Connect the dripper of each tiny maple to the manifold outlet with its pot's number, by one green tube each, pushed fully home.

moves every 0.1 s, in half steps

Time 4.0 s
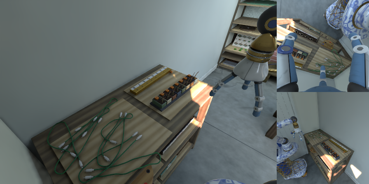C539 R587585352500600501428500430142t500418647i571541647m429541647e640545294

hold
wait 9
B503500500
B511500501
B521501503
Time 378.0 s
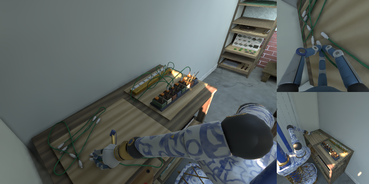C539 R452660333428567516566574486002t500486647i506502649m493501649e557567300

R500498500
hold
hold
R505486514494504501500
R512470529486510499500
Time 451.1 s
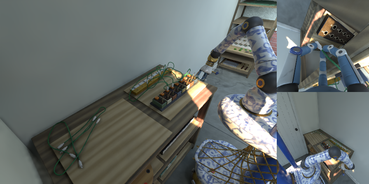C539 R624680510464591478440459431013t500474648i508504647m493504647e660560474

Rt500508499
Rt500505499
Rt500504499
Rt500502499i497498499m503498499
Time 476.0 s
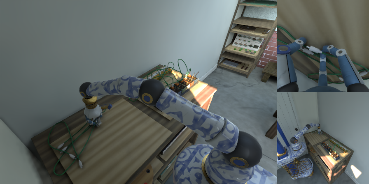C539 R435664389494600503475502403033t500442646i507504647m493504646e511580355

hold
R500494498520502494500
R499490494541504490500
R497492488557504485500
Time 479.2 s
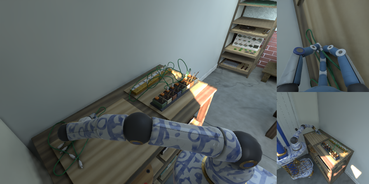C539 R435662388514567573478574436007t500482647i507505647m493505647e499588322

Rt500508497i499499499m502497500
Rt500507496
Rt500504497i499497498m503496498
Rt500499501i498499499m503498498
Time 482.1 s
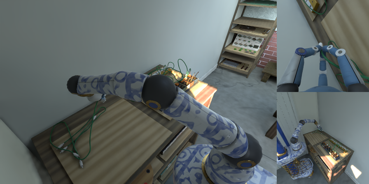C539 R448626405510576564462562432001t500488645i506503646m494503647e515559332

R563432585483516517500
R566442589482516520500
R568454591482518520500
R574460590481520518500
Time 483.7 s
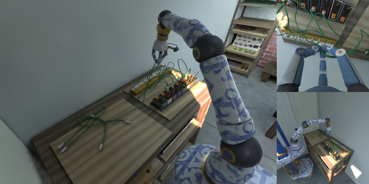C539 R531603458492599514411499454001t500488645i506503646m494503647e559549371

R617510534483518507500
R613530533482516506500
R603554531482516504500
R579586527486512503500
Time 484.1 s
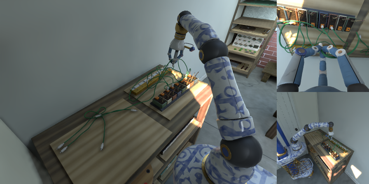C539 R552607463488599504407491464001t500488645i506503646m494503647e570558382

R554608522490510503500
R533612513494506501500e506528520
R519604510496504500500
R509574507
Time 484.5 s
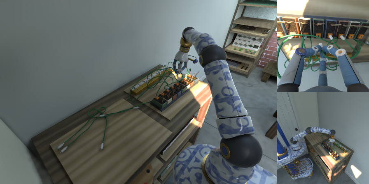C539 R563632468486599497405486471001t500488646i506503646m494503647e573566388

R506544503
R504520502
R502510502
R500504502
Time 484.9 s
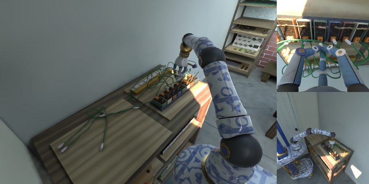C539 R564638468486599497405486472001t500488646i506503646m494503647e573567389

hold
hold
hold
R497498510498502500500
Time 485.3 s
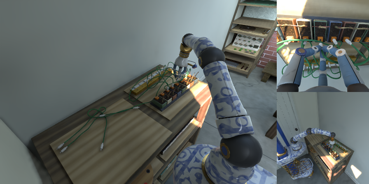C539 R564638468486599497405486472001t500488646i506503646m494503647e573567389

R493498517496502500500
R493508517496500498500
R497516508
R500518500
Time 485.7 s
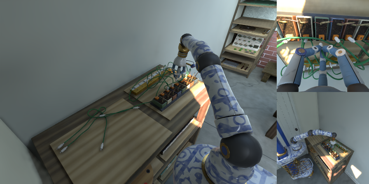C539 R563640471487599495405486473001t500488646i506503646m494503647e573575393

R503516492
R505508488
R505502486
R503498492
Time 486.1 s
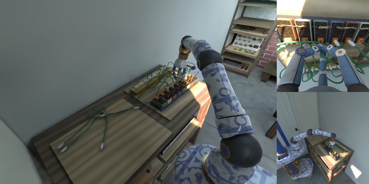C539 R564642469487599495405486473001t500488646i506503646m494503647e573571391

R502500496
R502500498
hold
hold
hold
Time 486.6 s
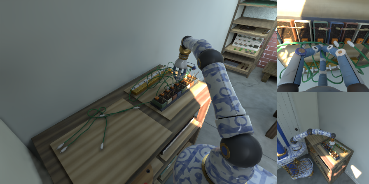C539 R564642468487599495405486473001t500488646i506503646m494503647e573570390

R502500498
R504500496
hold
R500502498
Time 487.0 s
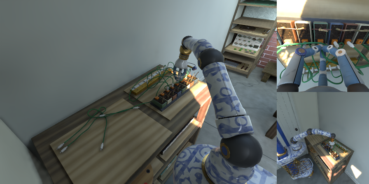C539 R564642468487599495405486473001t500488646i506503646m494503647e573569390

R498504500
R498506500
R496506502
R496508502
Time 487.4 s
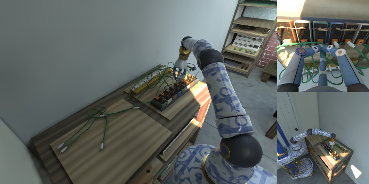C539 R564643468487599495405486473001t500488645i506503646m495503646e573570390

R498508500501500494500
R502508498503500488500
R502508498505500486500
R502508500507500485500
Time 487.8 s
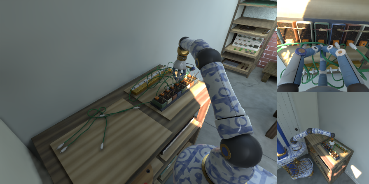C539 R564644468495600498404495472001t500487646i506503646m495503646e570568389

R502506500505500488500
hold
hold
R500512500500500498500
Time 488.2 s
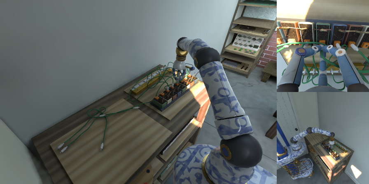C539 R565644468499600500404499472001t500487646i506502645m495503646e568567388

R500518500
R500524500
R502528500
R502530500t500506497i491496495m510494494
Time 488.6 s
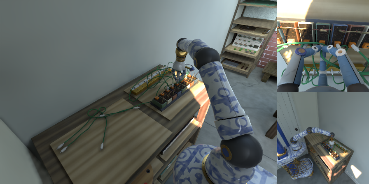C539 R564644468500600501404500472001t500487646i506502645m495503646e568567388

R502534502t500504499i494498498m507496497
R502534502
hold
hold
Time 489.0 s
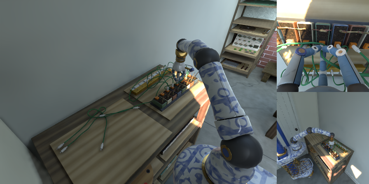C539 R564646468500600501404500472001t500487646i506503645m495504646e567567388

R502512500
R502498500
R502494500
R502494500t500506497i491496496m509494495
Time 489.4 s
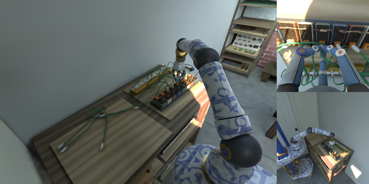C539 R564645468500600500404500472002t500487647i506503646m495504647e568567388

Rt500507497i490494495m510493494
R500496500t500508496i489494494m512492493
Rt500509496i488493493m513492492
Rt500510495i486493492m514491491
Ri486493491
R500500500t500503497i495498495m505496495
R500502500t500490499i510507499m489506499
Rt500482500i521513500m478512500
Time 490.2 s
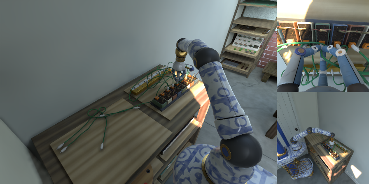C539 R564645468500600500404500472004t500485646i507504645m494504646e568567388

R500498500t500482501i522513501m476513500
R500494500t500489501m484509501
R500490498i507504500m493504500
R500472498
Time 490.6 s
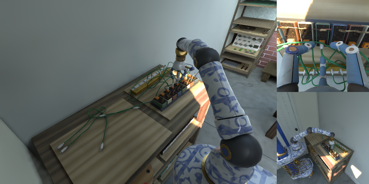C539 R564644468500600500404500472047t500468647i527516646m473516647e568567388

R500450500
R500422500
R498398498500502500500t500501500
R485388491500512500500
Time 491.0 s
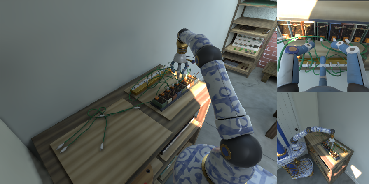C539 R564628468500600500404500473049t500467647i529517646m472516647e569564386

R468394483500524500500
R445420471500540500500
R429452462498554502500
R418476457498562502500
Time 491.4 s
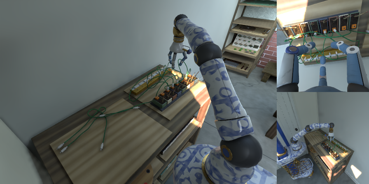C539 R554611462500600500400500500049t500468647i529517646m472516647e564559382

R416492455498564500500
R416498453500564500500
R416500455500564500500e450478460
R416500455500564502500e453484464
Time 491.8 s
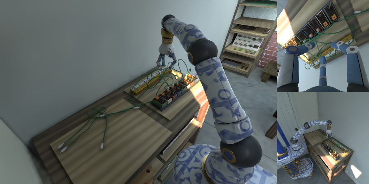C539 R538610454500600500408500540049t500468647i529517646m472516647e554553373

R416500455498564502500e457490468
R416498455498564502500
R416498455500564500500
R414500455500566500500
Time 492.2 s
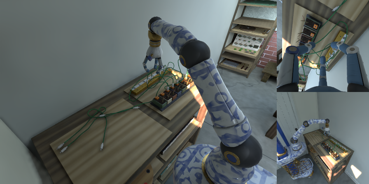C539 R518610443499600500441499581049t500468647i529517646m472516647e545552366

R416500455498566500500
R418504457498564502500
R416510457500562502500
R418520455500562500500
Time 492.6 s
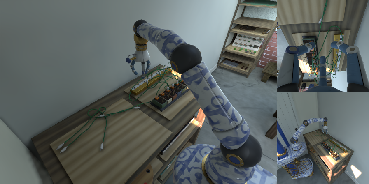C539 R502611435499600500479500598049t500468647i529517646m472516647e537553361

R418530457498562502500
R422542458498562502500
R424550460500560502500
R426560460500556500500
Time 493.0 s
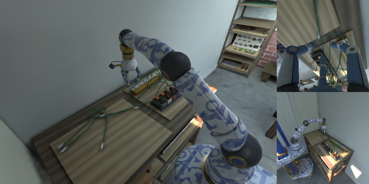C539 R483620425499600500528501596049t500468647i529517646m472516647e528557357

R429566462498554500500
R429566464500554502500
R429568464500554502500
R429568462500554502500
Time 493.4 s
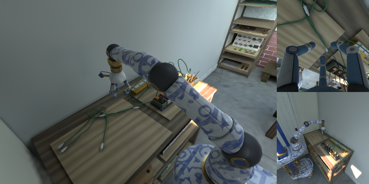C539 R468634417499600500564501577049t500468647i529517646m472516647e519565353

R429568464500554502500
R429566462500554502500
R431566462498552502500
R435562465498548502500
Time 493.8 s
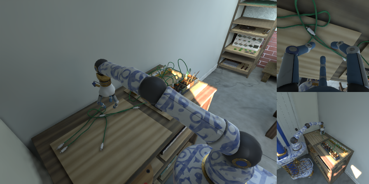C539 R452648409499600500588501547049t500468647i529517646m472516647e511577352

R443556471500544502500
R458540477500532500500
R473524486500520500500
R488512495500510502500
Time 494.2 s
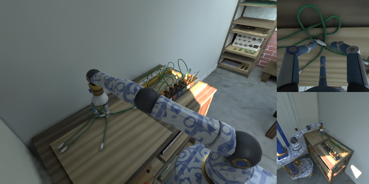C539 R443657404499600500597501524049t500468647i529517646m472516647e507589353

hold
hold
hold
Rt500493500i497498501m503498501
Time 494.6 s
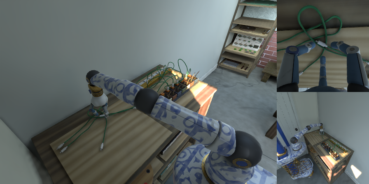C539 R443658404498600500597502523049t500468647i528517646m472516647e507589352

Rt500492500
Rt500492500
Rt500492500i497498501m503498501
Rt500493500i497498501m503498501
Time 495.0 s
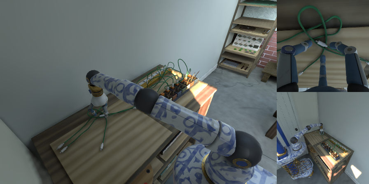C539 R443658404498600500597502523051t500457647i525514648m475514648e507589352

Ri497498501m503498501
Ri497498501m504498500
Ri496498500m505497500
Ri495497499m505497499
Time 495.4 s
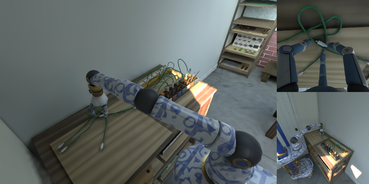C539 R443658404498600500597502523046t500454647i521512648m480512648e507589352

Ri495497499m505497499
Ri495497499m506497499
Ri495497499m505497499
Ri496498499
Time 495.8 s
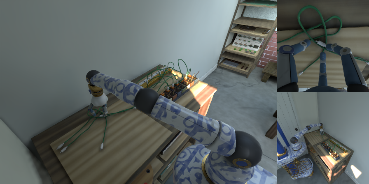C539 R443658404498600500597502523037t500454647i515509647m486508647e507589352

hold
hold
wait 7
R496496504508494497500
R495492510519486492500
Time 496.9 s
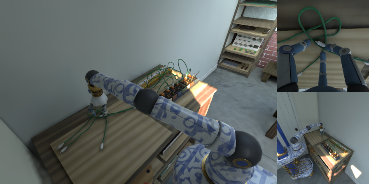C539 R442658404499600502597501524035t500454647i514508647m487508647e507589352

R493488515533476487500
R492484519541468483500
R490484521542468478500
R490490521540470477500
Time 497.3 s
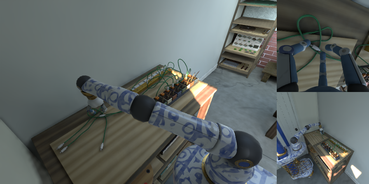C539 R441655409509594532588478543035t500454647i514508647m487508647e503590345

R493510515529480484500
R497528506513490493500
R500530502
R500522500
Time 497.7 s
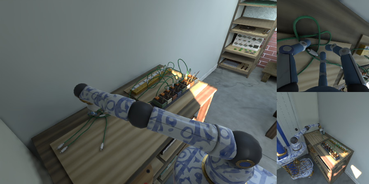C539 R440659411511591541583469546035t500454647i514508647m487508647e501594341

R498512494
R495506490
R493500485
R490500479
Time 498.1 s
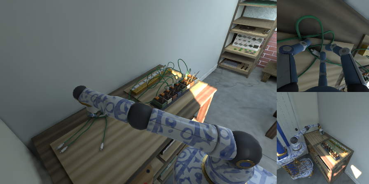C539 R439660408511591541583469546035t500454647i514508647m487508647e501594340

R488498475
R488500473
R488500473
R488500473
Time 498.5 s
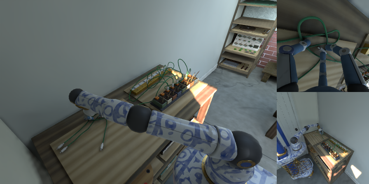C539 R436661403511591541583469546035t500454647i514508647m487508647e500595337

R488498475
R490498479
R493500485
R495498490
